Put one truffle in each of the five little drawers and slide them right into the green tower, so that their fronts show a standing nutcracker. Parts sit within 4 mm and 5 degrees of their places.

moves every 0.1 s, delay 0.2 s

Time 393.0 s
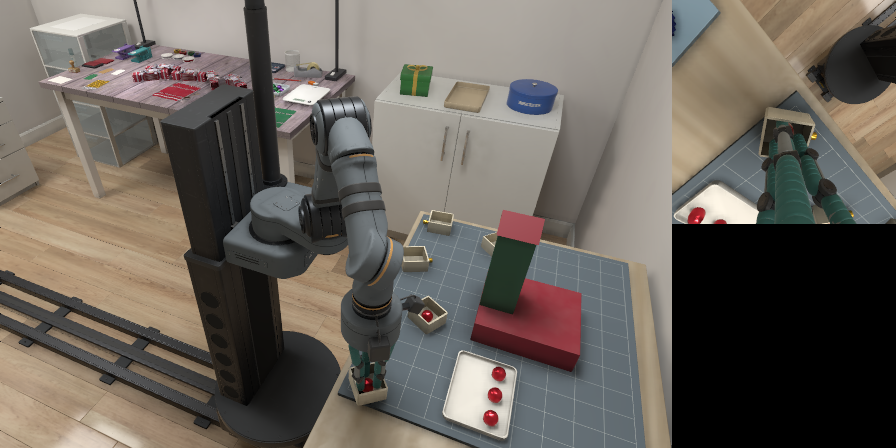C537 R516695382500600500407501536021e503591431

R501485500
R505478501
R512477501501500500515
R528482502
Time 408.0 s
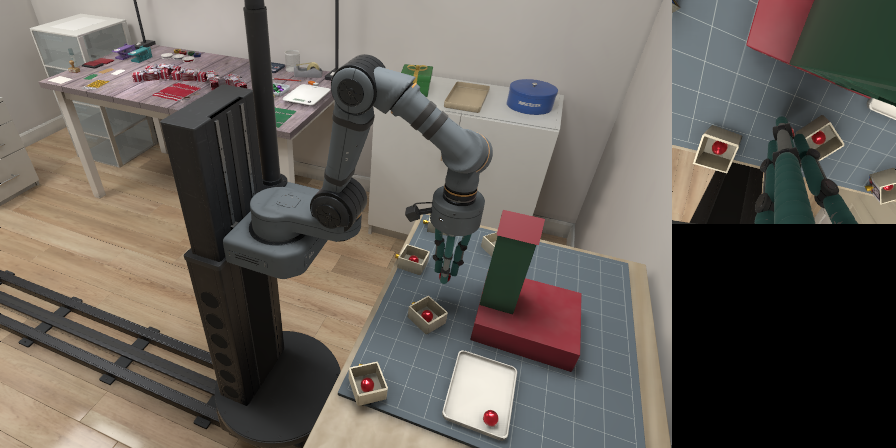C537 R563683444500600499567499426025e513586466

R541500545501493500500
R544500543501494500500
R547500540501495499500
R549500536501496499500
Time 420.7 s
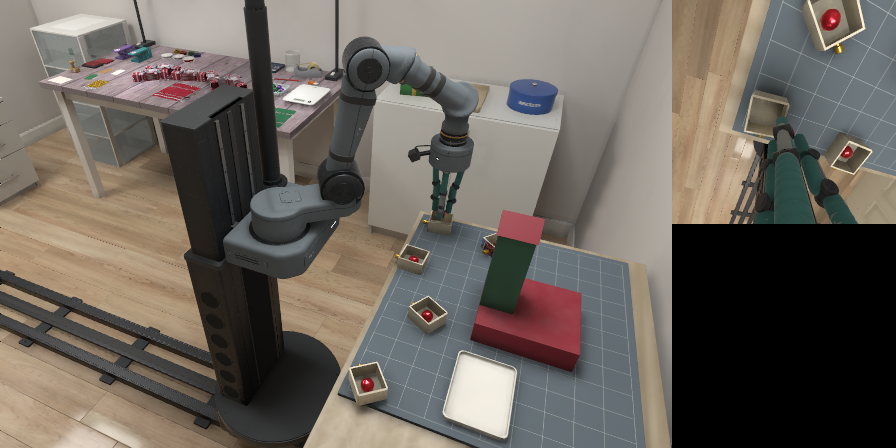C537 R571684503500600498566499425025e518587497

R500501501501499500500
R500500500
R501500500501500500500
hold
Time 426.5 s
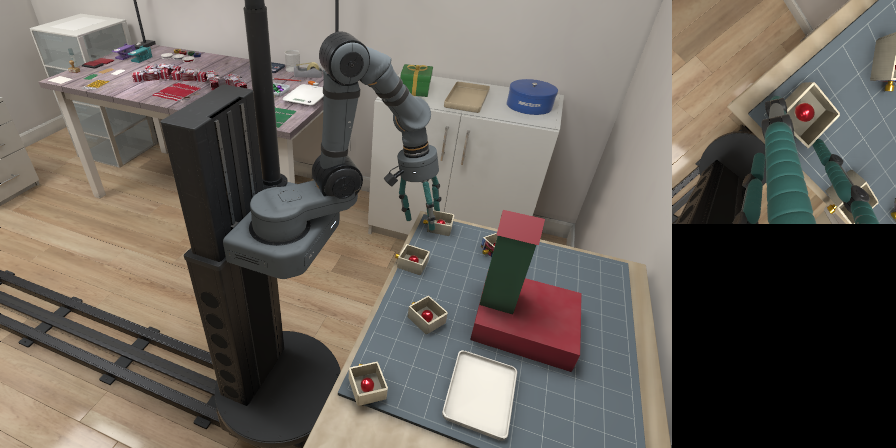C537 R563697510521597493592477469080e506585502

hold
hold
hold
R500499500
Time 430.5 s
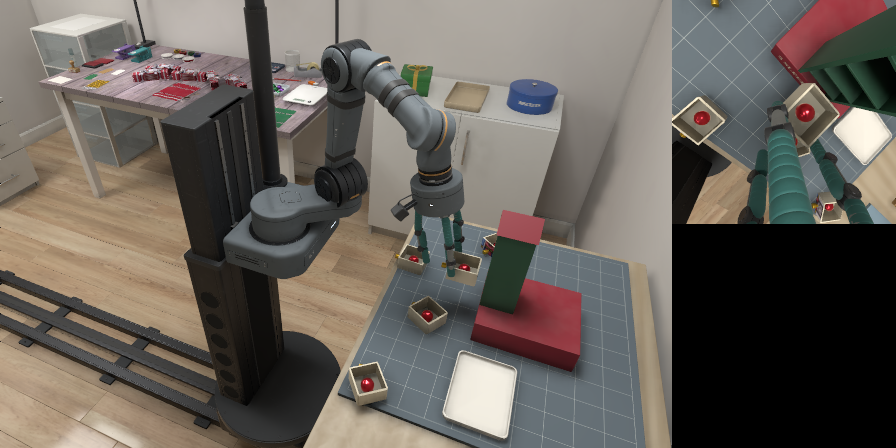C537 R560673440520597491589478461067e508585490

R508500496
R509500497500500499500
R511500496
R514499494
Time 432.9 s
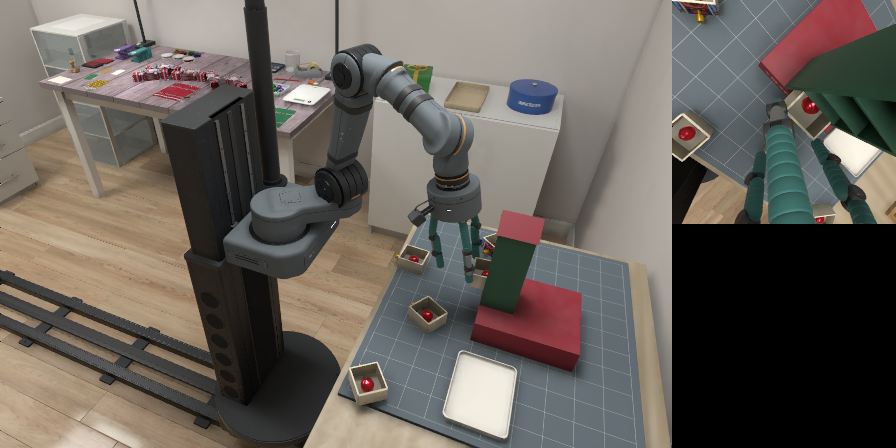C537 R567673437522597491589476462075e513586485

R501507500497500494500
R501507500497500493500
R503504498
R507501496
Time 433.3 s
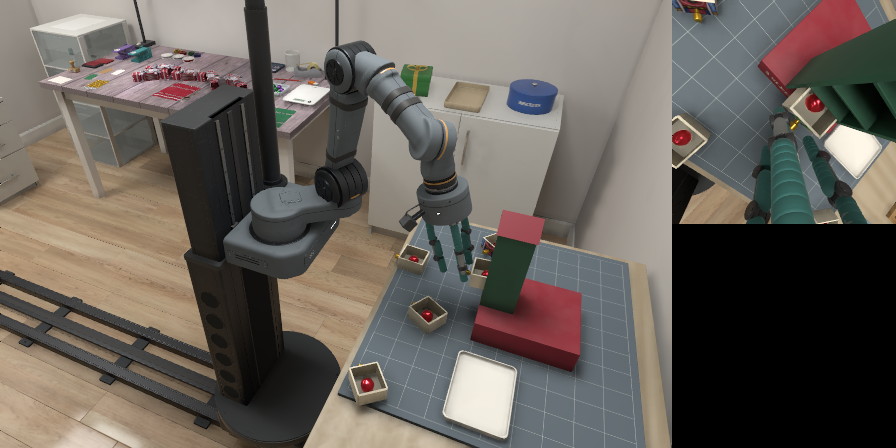C537 R567676437530595488587468463046e509586488

R510500496
R510500496
R510500496
R510500496
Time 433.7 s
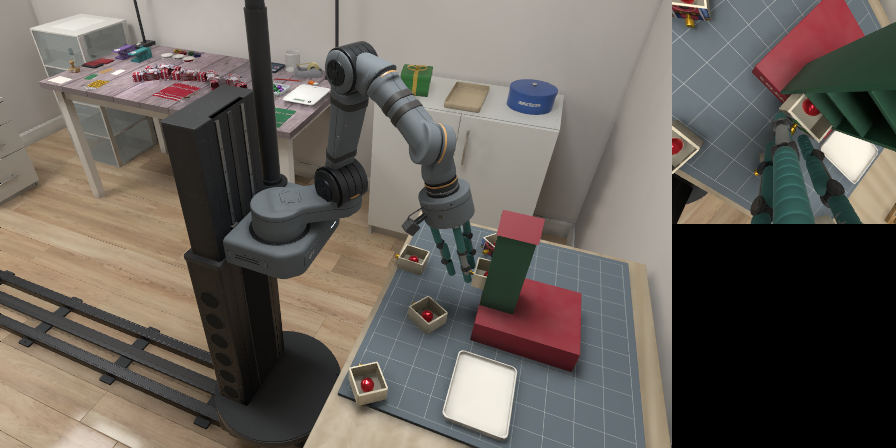C537 R569677436531594487587466463036e510586488

R509500496
R507500497
R505500498
R504500498
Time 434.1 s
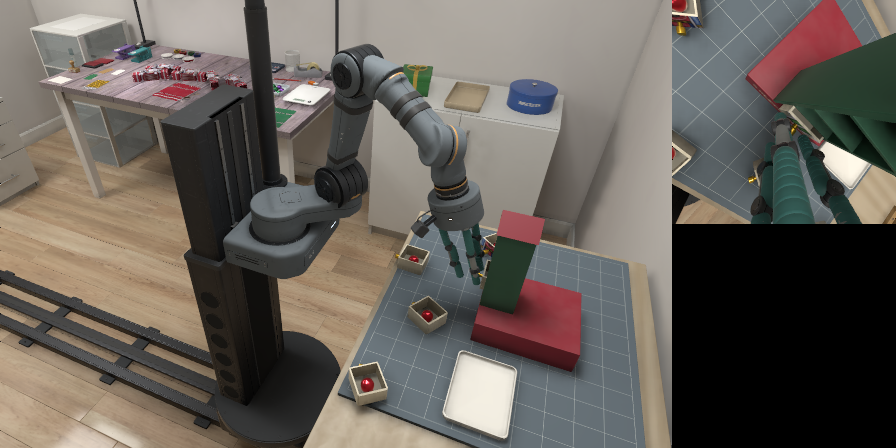C537 R573677434531594487587466463036e513586485

R502500499
hold
hold
R492499504
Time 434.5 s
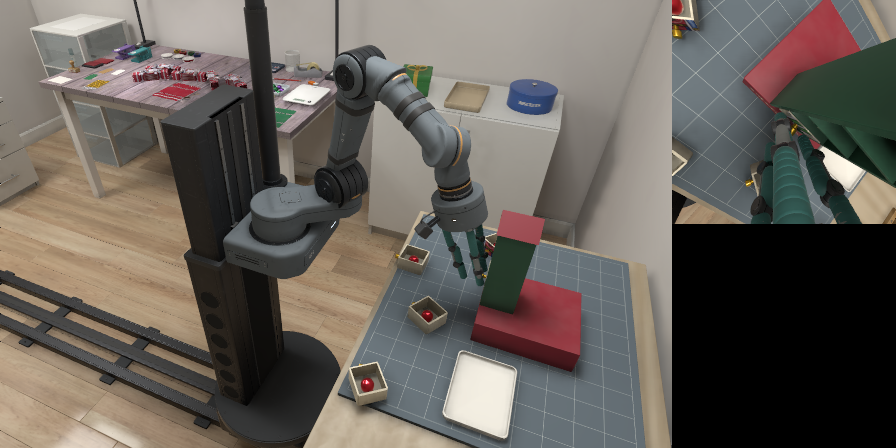C537 R575677434531594487587466463036e514587484

R483499507500501500500
R471500508501505501500
R462502507502512502540
R456506501504522504540
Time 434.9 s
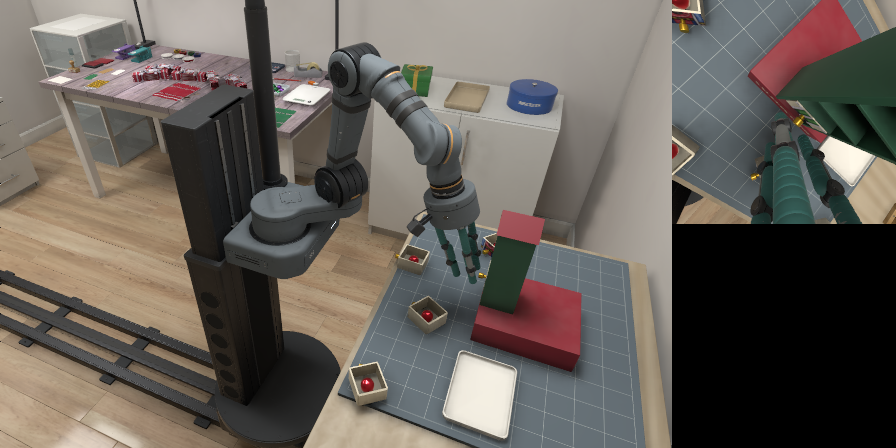C537 R570676436532594487586466462036e511586486

R455511496506531506540
R460516492505533507537
R468519491503529506500
R480519494502519504500
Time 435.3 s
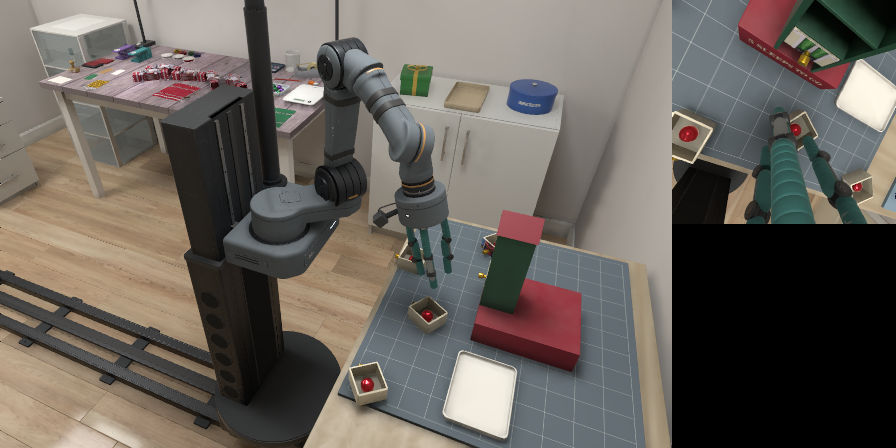C537 R552680436521596483569473432055e506585493

R491516497501509502500
R497509499
hold
hold
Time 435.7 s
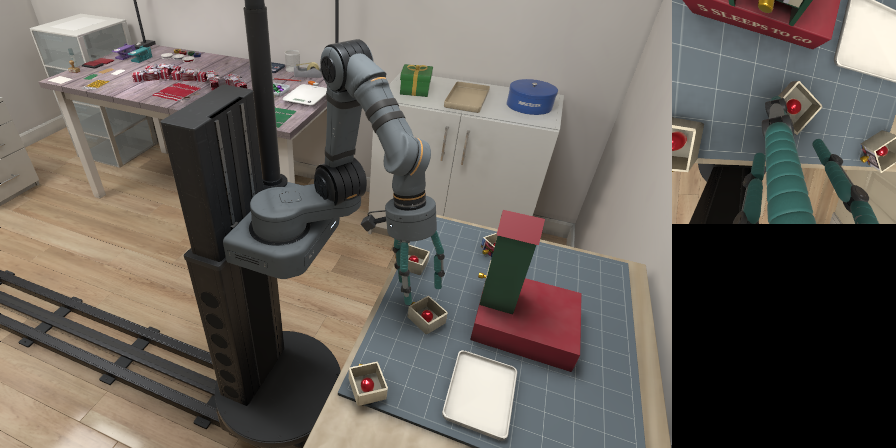C537 R544687433513597481552478417080e507585490

hold
R501506500500498501500
R501513501500497501500
R501518501500497500500
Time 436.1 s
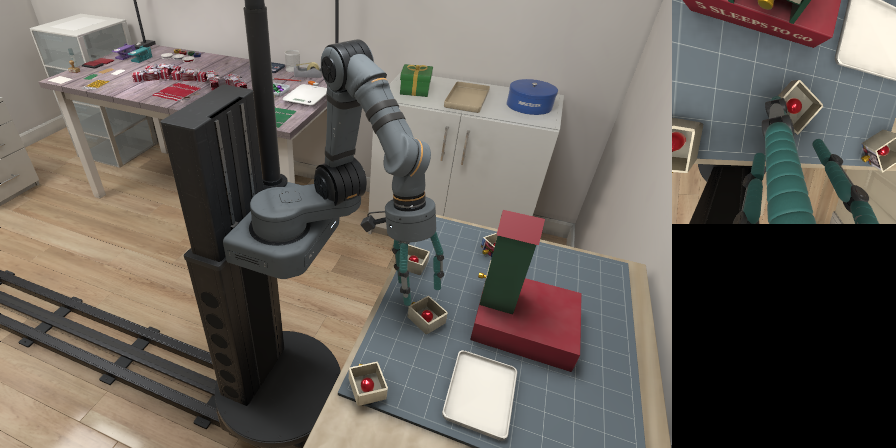C537 R544687433512597481552477418080e507585490

R501519501
R500516500
R500511500499500500486
R500505500
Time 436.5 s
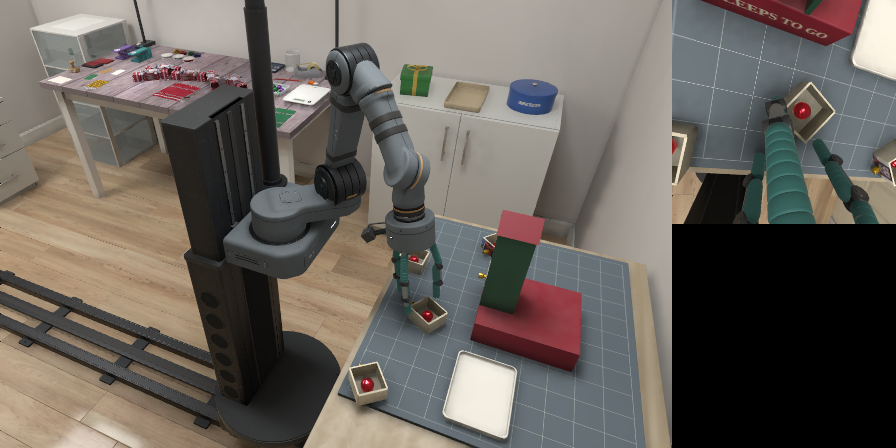C537 R545695434513598482555478419080e510586486

hold
R500500500
R500499500
R500495500
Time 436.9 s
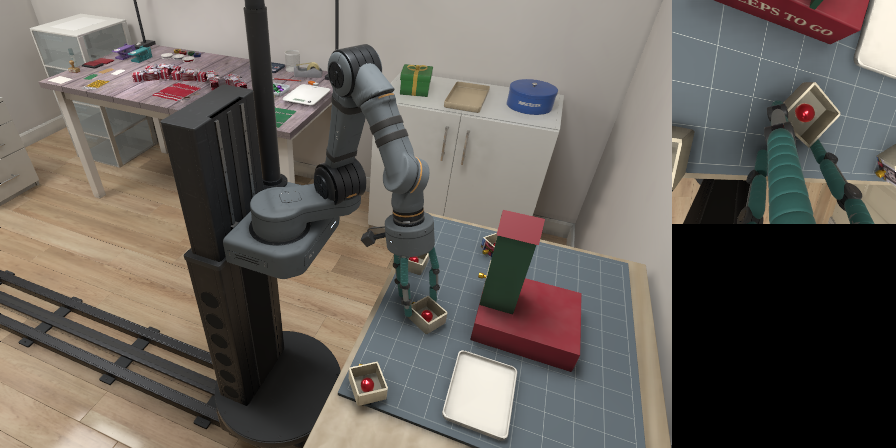C537 R545697434513597481555477420068e511586485

R500489500500499500500
R501480501500497500500
R503474503501494500500
R507475508501487500500
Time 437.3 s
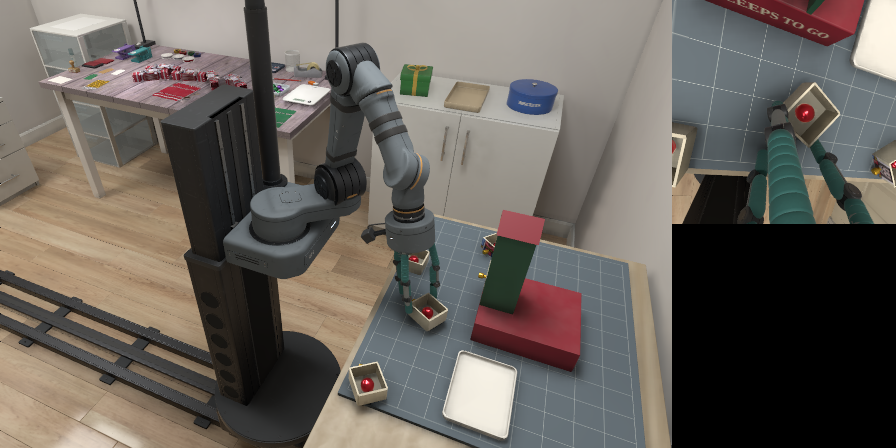C537 R545694434513597481556477420067e510586487

R511482512500479501500
R516489515500473500500
R520495514500471499500e503500500
R523498508500476499500
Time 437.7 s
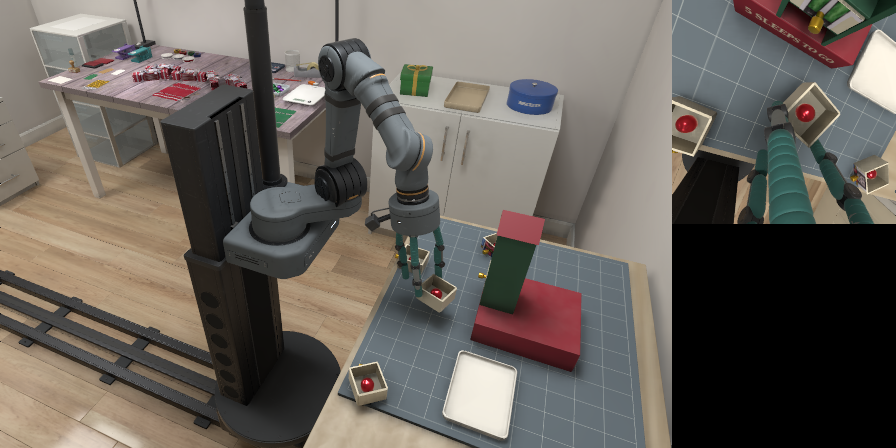C537 R548684438516598485573478436067e506585492

R524499503500484499500
R521499497500492499500
R514500496
R507500498
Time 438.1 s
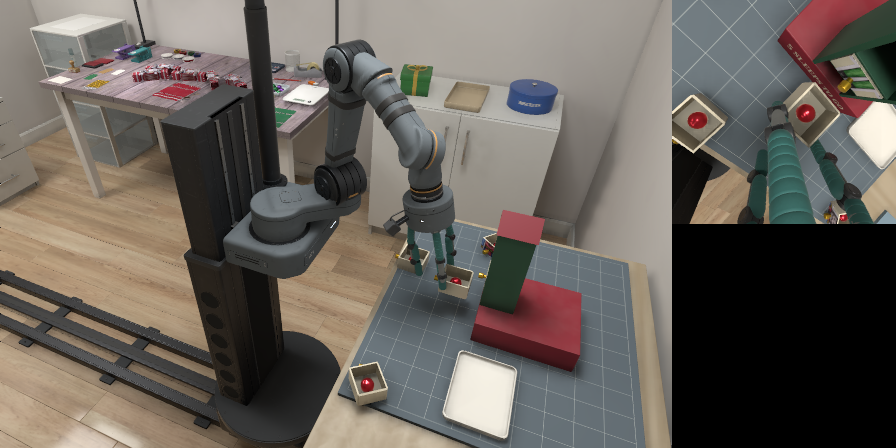C537 R558683441521597491589477461067e509586489

hold
hold
hold
hold
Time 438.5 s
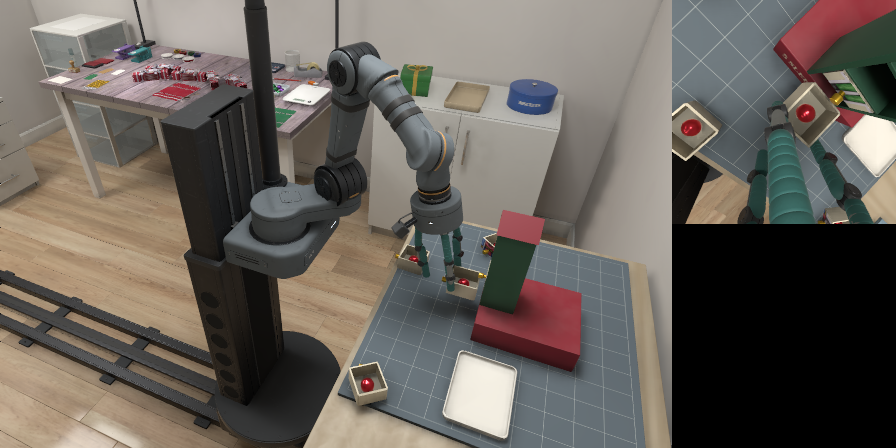C537 R561683440521597491589477462067e511586487

R504500498
R507500497500499501500
R509500496
R511500496500500500500
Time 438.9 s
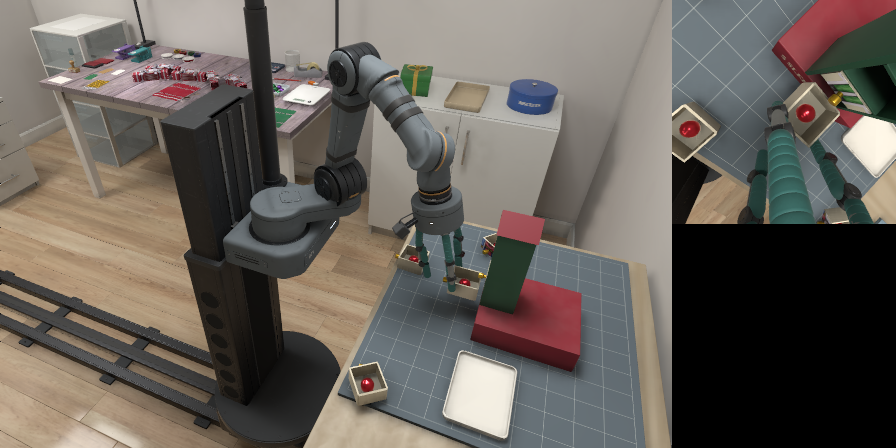C537 R562683439521597491589477462067e511586487

R513500495
R515500493
R517502492
R515500493
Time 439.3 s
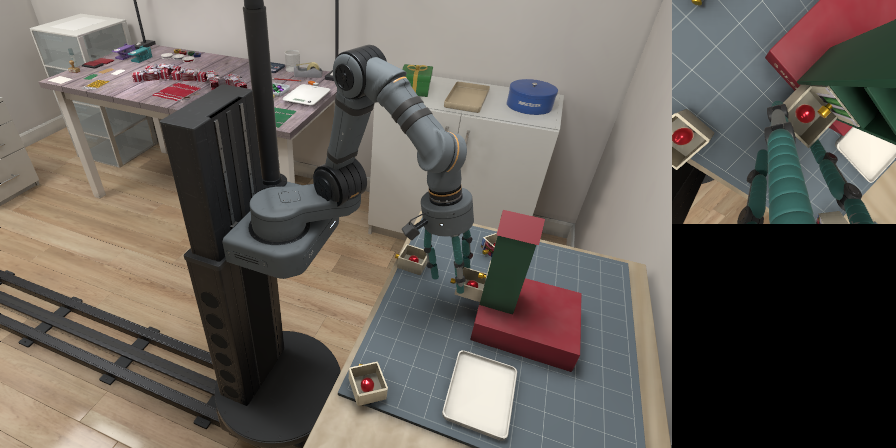C537 R566683437520598491590478462067e514587484

R509499497
hold
hold
hold
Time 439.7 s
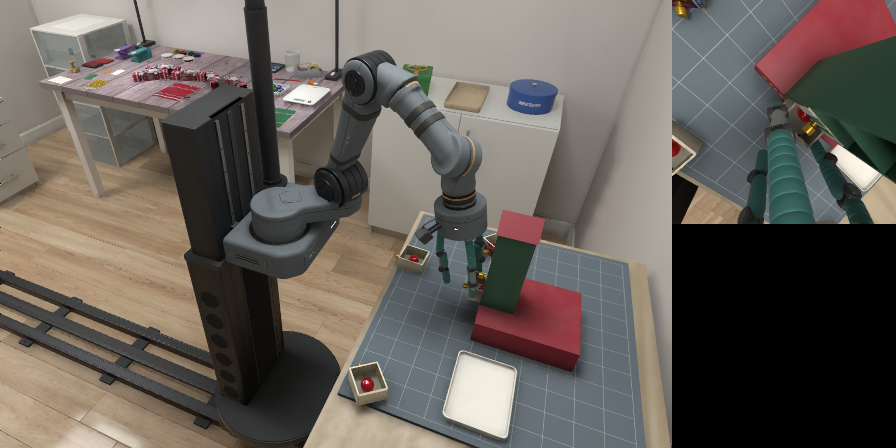C537 R571683435520598491590478462067e519588480

R500500500500500500508
hold
hold
hold
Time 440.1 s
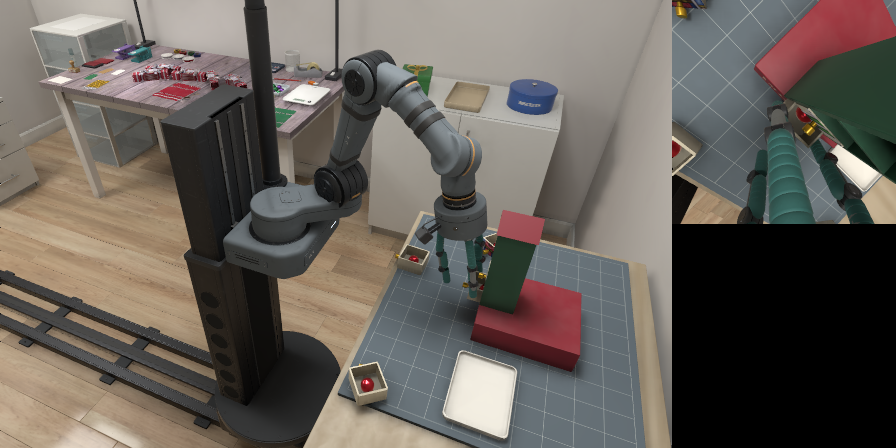C537 R572683435520598491590478462070e518588480

R498500501
R493500503
R489500505500500499500
R488501505500500498500
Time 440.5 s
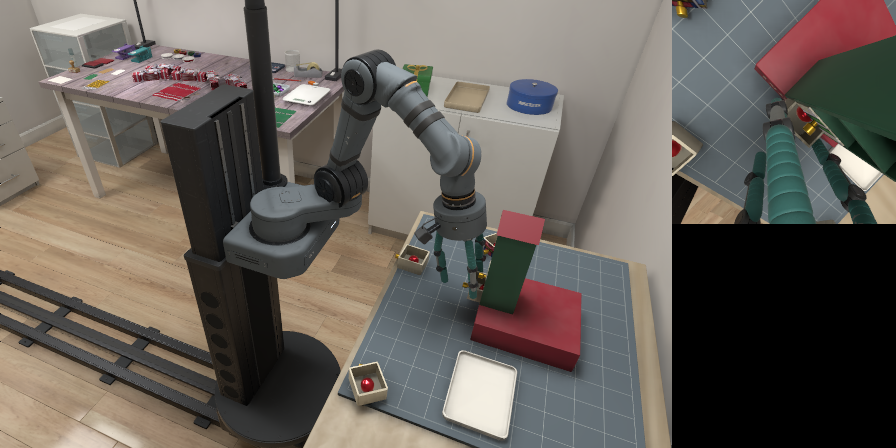C537 R571683435520598491590478462075e518588480

R491503503499500498460
R496505502498500497500
R500506500497500495500
R502507500497500494500
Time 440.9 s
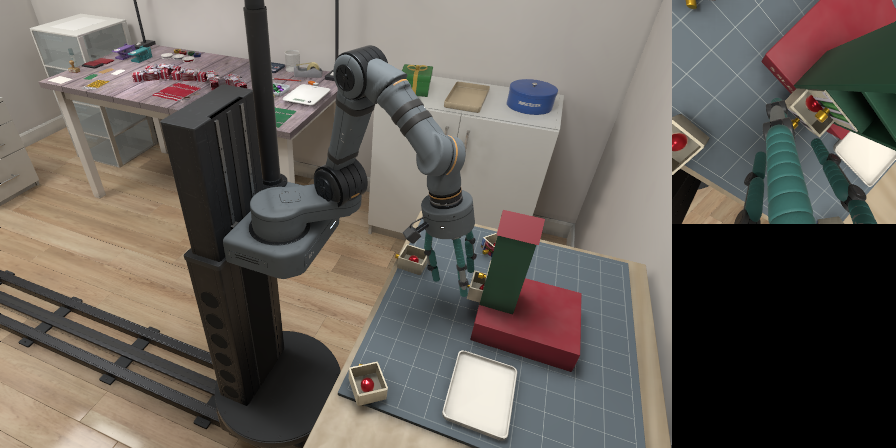C537 R567684437523597490589475462074e514587483

R503506498498500495500
R505503497499500497500
R508501496
R510500496
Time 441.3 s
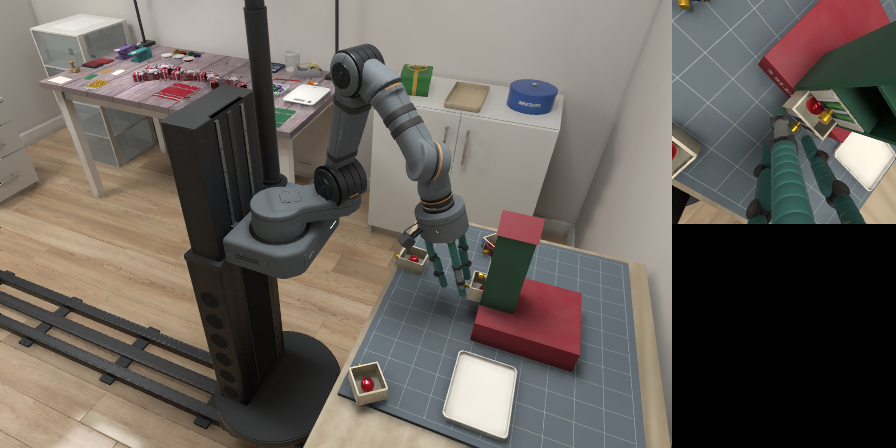C537 R568687437531594487587466463042e513586485

R510500496
R510500496
R509500496
R508500497
